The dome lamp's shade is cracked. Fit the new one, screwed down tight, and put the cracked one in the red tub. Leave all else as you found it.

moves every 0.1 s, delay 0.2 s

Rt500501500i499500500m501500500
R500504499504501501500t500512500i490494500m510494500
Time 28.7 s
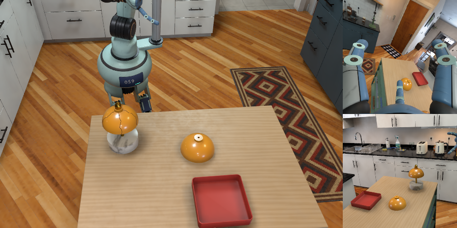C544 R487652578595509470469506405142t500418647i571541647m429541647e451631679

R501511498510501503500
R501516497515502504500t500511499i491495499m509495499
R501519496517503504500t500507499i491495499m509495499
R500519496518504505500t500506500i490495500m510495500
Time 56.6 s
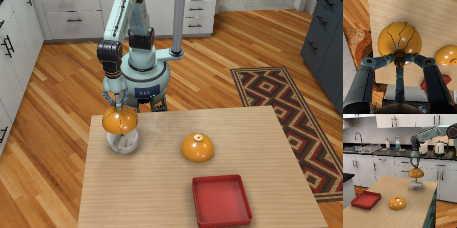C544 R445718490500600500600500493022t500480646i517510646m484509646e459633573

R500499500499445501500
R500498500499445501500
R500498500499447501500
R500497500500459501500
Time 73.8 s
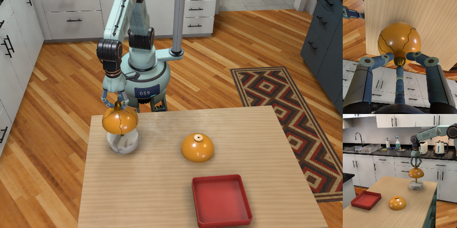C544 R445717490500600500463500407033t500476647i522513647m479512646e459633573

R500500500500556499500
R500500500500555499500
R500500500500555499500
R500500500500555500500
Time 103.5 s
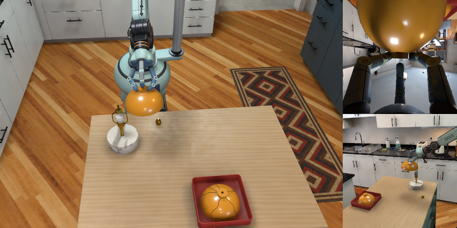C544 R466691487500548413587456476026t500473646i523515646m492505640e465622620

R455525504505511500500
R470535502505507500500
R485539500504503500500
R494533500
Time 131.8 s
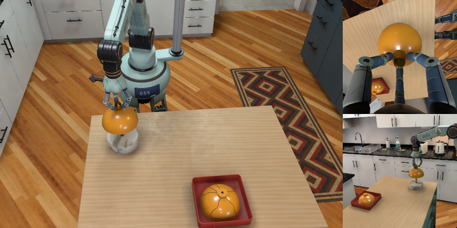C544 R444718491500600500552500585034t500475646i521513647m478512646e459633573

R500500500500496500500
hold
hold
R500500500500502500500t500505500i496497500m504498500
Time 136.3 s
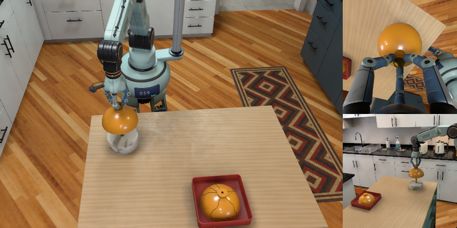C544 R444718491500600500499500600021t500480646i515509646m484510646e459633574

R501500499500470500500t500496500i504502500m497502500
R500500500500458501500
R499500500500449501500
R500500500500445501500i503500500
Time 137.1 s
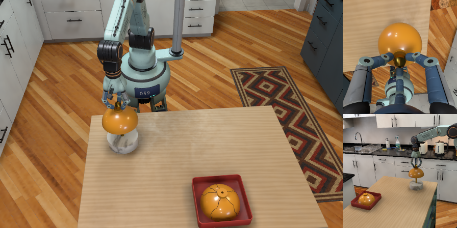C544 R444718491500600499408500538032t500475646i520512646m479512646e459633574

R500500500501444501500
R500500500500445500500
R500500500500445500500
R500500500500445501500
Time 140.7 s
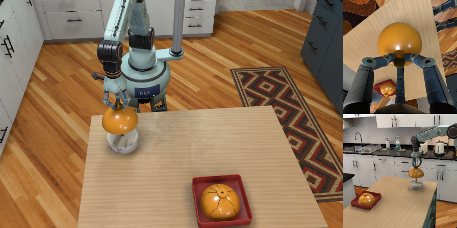C544 R444718491500600500591500542022t500481646i516509646m484512646e459633573

R499500500500556499500
R499499500500555499500
R499499500500556499500
R499500500500556499500
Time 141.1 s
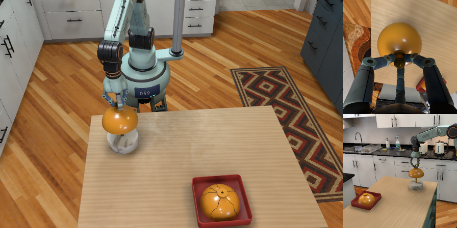C544 R445718491500600500596500471021t500481646i515509646m485512646e459633573

R499500500500555499500
R499499500500555499500
R499499500500555499500
R499499501500556499500m513488492
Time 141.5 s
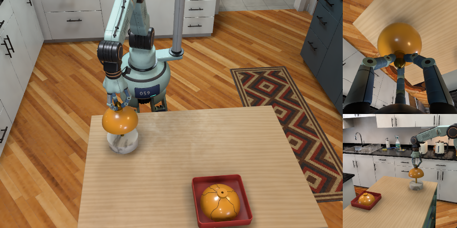C544 R445718490500600500533500406021t500481646i515509646m485512646e459633573

R499499501500556499500
R499499501500555499500
R499499501500555499500
R499499501500555499500
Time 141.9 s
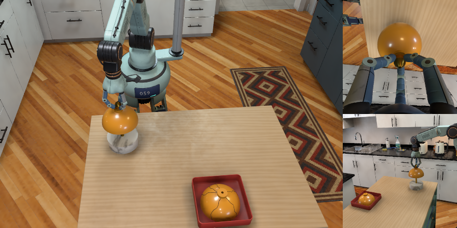C544 R445718490500600500452500413021t500481646i516509646m485512646e459633573

R500499501500556499500
R500499501500555499500
R500499501500556500500i484492492m512488492
R500499501500555500500
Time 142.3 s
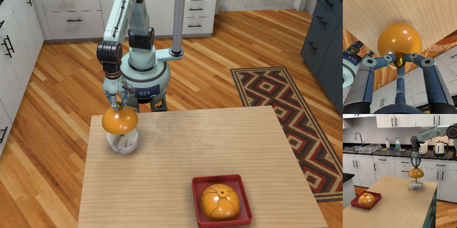C544 R444718490501600500403501477021t500481646i516509646m485512646e459634573

R500499501499555499500
R500499501499556499500
R500499501500556499500
R501499501500555499500
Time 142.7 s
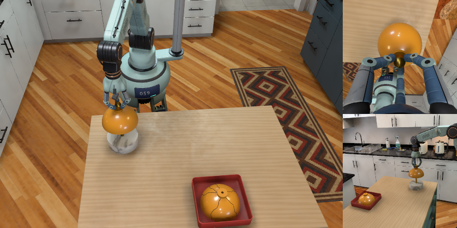C544 R444718490500600499418501557021t500481646i515509646m485511646e459633573

R501499501500553499500
R501499500500540500500
R501499500500526500500
R500499500500512500500t500511495i488494493m511490493
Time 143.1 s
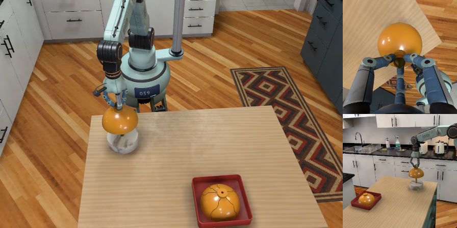C544 R444718491500600500482501598021t500481646i515509646m485511646e459633573

Rt500512495i486493492m512489492
Rt500511495i488494493m511490493
R501499500500500500500t500509497i490495495m509491495
Rt500509496
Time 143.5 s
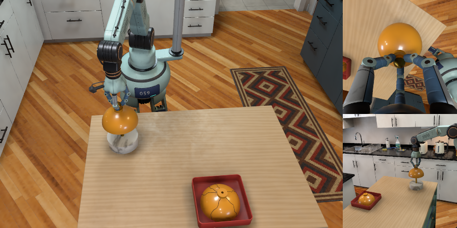C544 R444718491500600500499500600021t500481646i515509646m484511646e459633573

Rt500507497i492496496m507493496
R500499500500497500500t500502499i497499499m502498499
R500499500500492500500t500499500i501500500m499500500
R501500500500482500500t500497500i503501500m497502500
R501500500500471500500t500496500i504502500m497502500
R500500500500458501500
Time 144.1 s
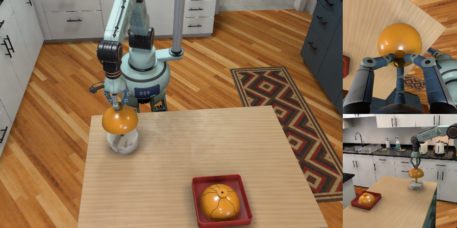C544 R444718491500600500490500599024t500479647i516510647m483511646e459633573

R499500500500449501500
R500500500500446501500i502500500
R500500500500446501500i502500500m499500500
R500500500500444501500
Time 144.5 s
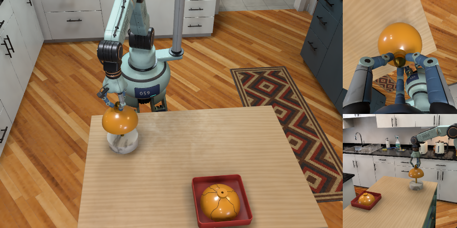C544 R444718491500600500431500572031t500476647i519512646m480513646e459633573

R500500500500444501500m499500500
R500500500500444500500t500499500
R500500500501444500500m499500500
R500500500500445501500
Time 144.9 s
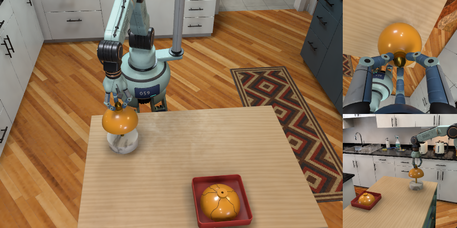C544 R444718491500600499400500497032t500476647i521512646m479513646e459633573

R500500500500446501500
R500500500500445501500
R500500500500445501500
R500500500500444501500
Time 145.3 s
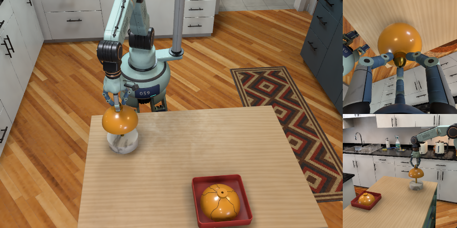C544 R444718491500600500435500424033t500475647i521512646m479513646e459633573

R500500500500444501500
R500500500500445501500
R500500500501445501500
R500500500501445501500
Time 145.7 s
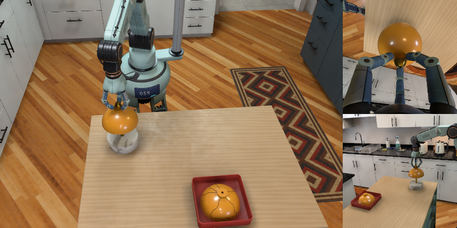C544 R444718491500600500513500401033t500475647i521512646m479513646e459633573

R500500500500445501500
R500500500500444501500
R500500500500445501500
R500500500500445501500
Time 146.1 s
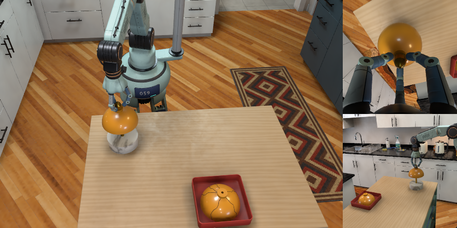C544 R444718491500600500582500442033t500475647i521512646m479513646e459633573

R500500500500445501500
R500500500500444501500
R500500500500444501500
R500500500500445501500
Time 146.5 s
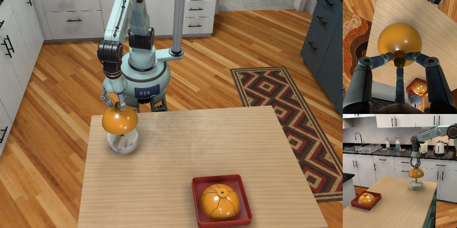C544 R444718491500600500598500522033t500475647i521512646m479513646e459633573

R500500500500447501500
R500500500500460500500
R500500500500475500500
R500500500500487500500
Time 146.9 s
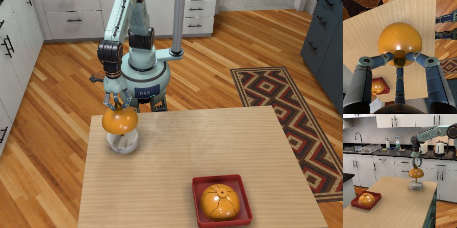C544 R444718491500600500552501585033t500475647i521512646m479513646e459633573

R500500500
hold
hold
R500500500500502500500t500505500i496498500m504497500
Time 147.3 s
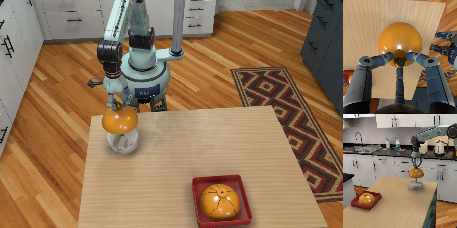C544 R444718491500600500537500593033t500475647i521512646m479513646e459633573

R500500500500504500500
R500500500500506500500t500505500i496498500
R500500500500508500500t500505500i496498500m504497500
R500500500500516500500t500501500i496498500m504498500
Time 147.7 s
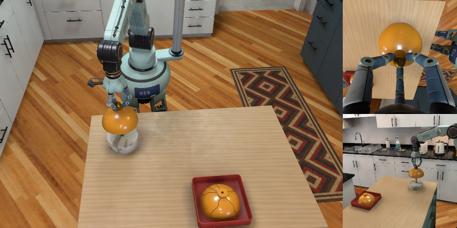C544 R444718491500600500541500591026t500479647i518510647m482511647e459633573

R500500500500526500500t500503499i497498499m503498499
R500500500500539500500t500507496i490495495m509494495
R500500500500550499500t500513494i485493491m514490491
R500500500500554499500t500513493i483492490m516489490
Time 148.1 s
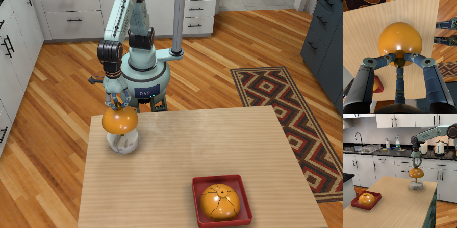C544 R444718491500600500568501574024t500480647i517509647m483511647e459633573

R500499500500556499500t500513494i484493491m515490491
R500499500500556499500
R500499500500555499500t500512495
R500499500500555499500m515489491
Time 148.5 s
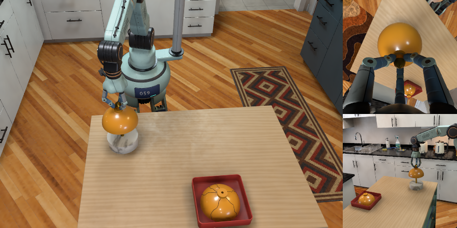C544 R445718491500600500600500501021t500482646i516508646m484510646e459633573

R500499500500556499500
R499499500500555499500
R499499500500555499500
R499499500500555499500
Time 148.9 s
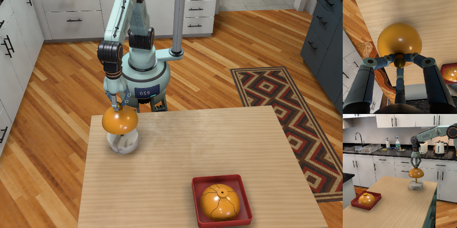C544 R445718491500600500568500427021t500482646i516509646m484510646e459633573

R499499500500556499500
R499499500500556499500t500511495i483494491m514488491
R499499500500555499500
R499499501500555499500
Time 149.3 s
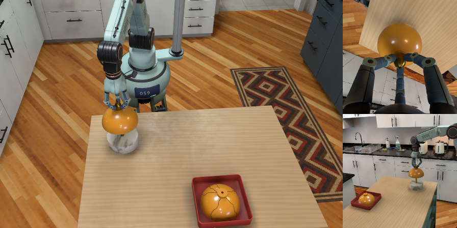C544 R445718490500600500492500400021t500482646i517509646m484510646e459634573

R499498501500556500500
R499498501500555500500
R499498501499555499500
R499498501499556499500
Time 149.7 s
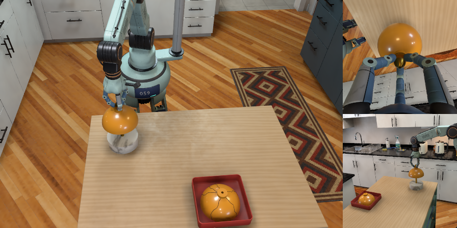C544 R445718490500600501421500439021t500482646i516509646m484510646e459634573

R500498501500555499500
R500498501500555499500
R500498501500556499500
R500498502500555500500
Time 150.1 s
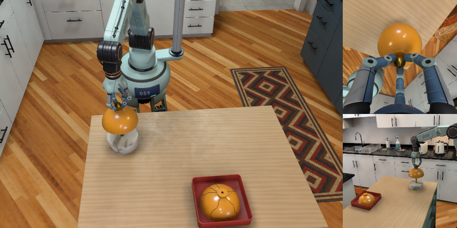C544 R444719490500600500402500518021t500482646i516509646m484510646e459633573

R500498501500555500500
R501498501500556499500
R501498501500553499500
R501498501500540500500
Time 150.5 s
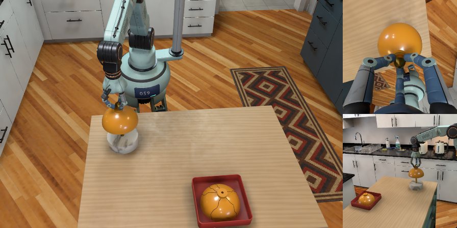C544 R444719490500600500447500585021t500482646i516509646m484510646e459633573

R501498501500525500500
R501498501500513500500
hold
hold
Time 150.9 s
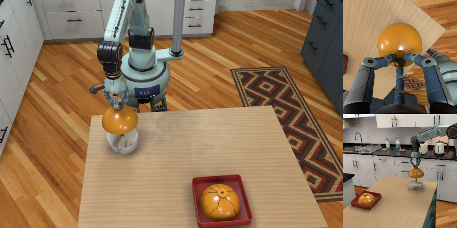C544 R444719491500600500497500600021t500481646i516509646m484510646e459633573

R501498500500496500500t500509496i487495494m511491494
R501498500500492500500t500503499i496498498m504497498
R501498501500482500500t500499500i501500500m499501500
R501498501500470500500t500497500i503501500m498502500
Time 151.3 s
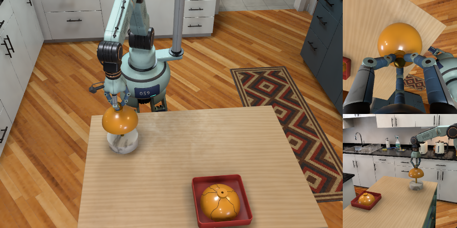C544 R444719490500600500496500600021t500481646i516509646m483509646e459633573

R501499500500457501500t500496500i504502500m497502500
R500500500500448501500m497502500
R500500500500445500500
R500500500500444500500
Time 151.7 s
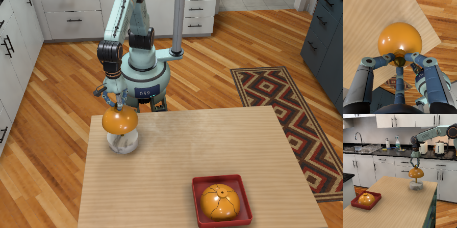C544 R445718491500600500448500585028t500477647i519511646m481511646e459633573

R500500500500445501500t500499500i501501500
R500500500500445501500
R500500500500445501500m499500500
R499500500500445500500
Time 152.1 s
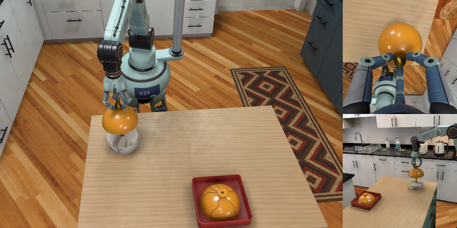C544 R445718491500600500404500528032t500476647i521512646m479512647e459633573

R500500500500445500500
R500500500500445501500
R500500500500444501500
R500500500500445501500
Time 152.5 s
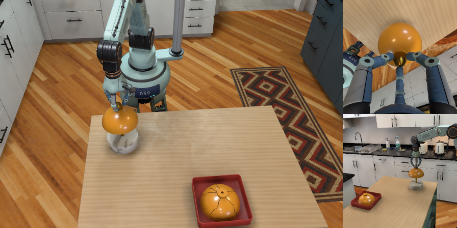C544 R444718491500600500421500439033t500476647i521512646m478512647e459633573

R500500500500445501500
R500500500500445501500
R500500500500445501500
R500500500501445501500
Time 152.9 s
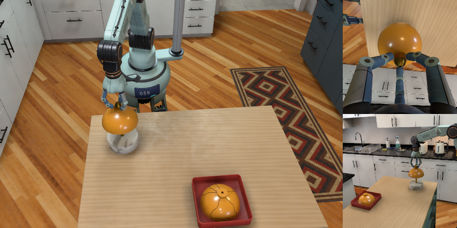C544 R444718491500600500492500400033t500476647i521512646m478512647e459633573

R500500500501445501500
R500500500500444501500
R500500500500445501500
R500500500500445501500
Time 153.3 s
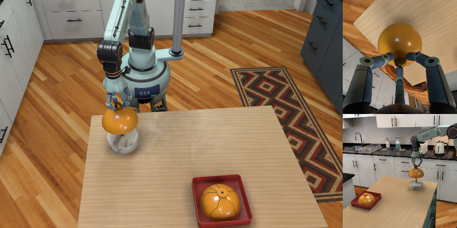C544 R444718491500600500568500427033t500476647i521512646m478512647e459633573

R500500500500444501500
R500500500500445501500
R500500500500445501500
R500500500500444501500
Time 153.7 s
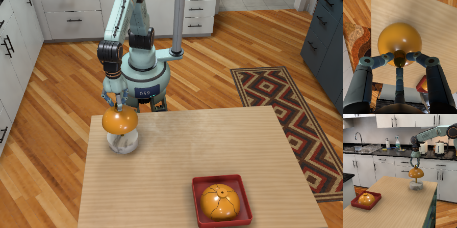C544 R444718491500600500600500502033t500476647i521512646m478512647e459633573

R500500500500445501500
R500500500500448501500
R500500500500460500500
R500500500500475500500
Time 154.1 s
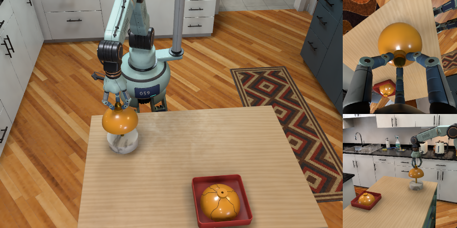C544 R444718491500600500566500575033t500476647i521512646m478512647e459633573

R500500500500488500500
hold
hold
R500500500500502500500t500506500i496498500m505498500
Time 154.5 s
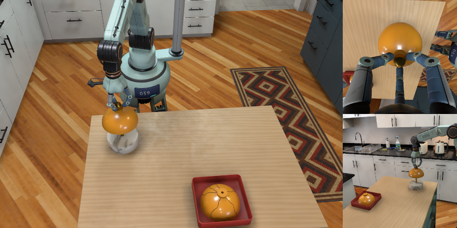C544 R444718491500600500538500593033t500476647i521512646m478512647e459633573

R500500500500504500500
R500500500500506500500
R500500500500508500500t500500499i496498500m505497500
R500500501500516500500i496498500m500499500
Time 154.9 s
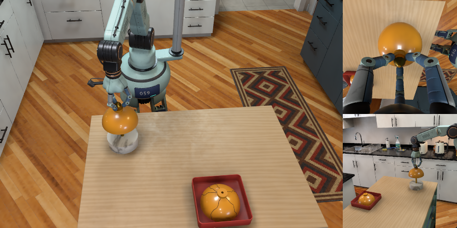C544 R444718491500600500541500591026t500479647i519511646m482511647e459633573

R500500501500525500500t500503499i499500500m501499499
R500500500500533500500t500509497i493497496m508495495
R500500499500537499500t500514495i487493493m515490492
R500500500500539499500i486493493m515490492
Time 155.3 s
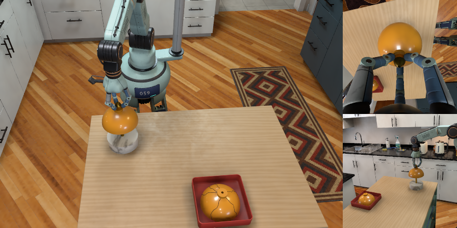C544 R444718491500600500566501575025t500479647i517510647m483511647e459633573

R500499500500539499500t500513494i485492492m515489491
R500499500500539499500t500514493i483491490m517487490
R500499500500538500500t500515493i482490490m517487489
R500499500500533500500
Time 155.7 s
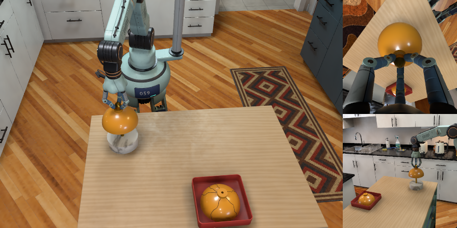C544 R444718491500600500597500526021t500481646i516509646m485511646e459633573

R500499500500528499500
R500499500500525499500
R500499500500525500500
R500499500500525500500
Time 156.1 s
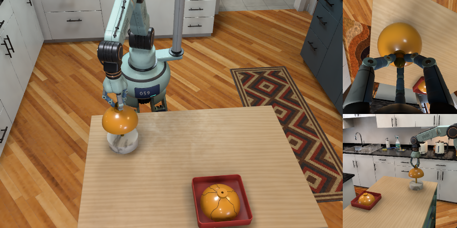C544 R445718491500600500598500479021t500482646i516509646m485511646e459634573

R499499500500525499500
R499499500500525499500
R500499500500524500500
R500499500500525500500m516486489
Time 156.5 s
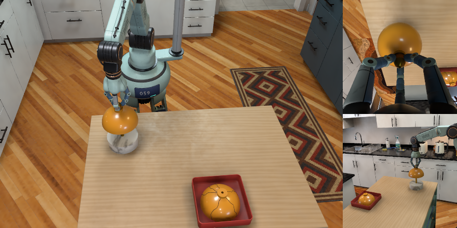C544 R445718491500600501583500444021t500482646i516509646m485511646e459634573

R499499501499525500500
R499499501499524500500
R499499500500525499500
R499499500500525499500
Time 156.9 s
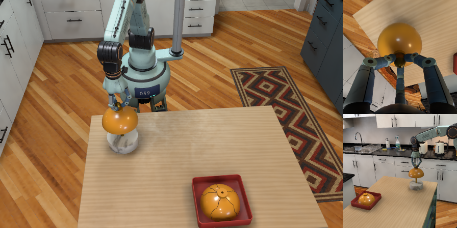C544 R445718491500600500557500418021t500482646i516509646m485511646e459633573

R500498501500525500500
R500498501500525500500
R499499501500525500500
R499499501500525500500
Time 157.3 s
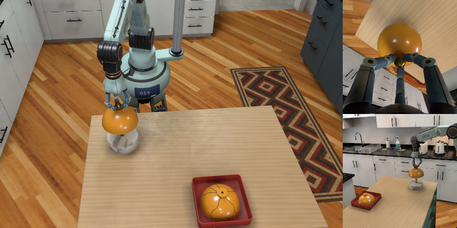C544 R445718491500600500522500402021t500482646i516509646m485511646e459634573

R499498501500525500500i481491489m516485489
R499498501500524499500
R499498501499524499500
R499498501499525500500
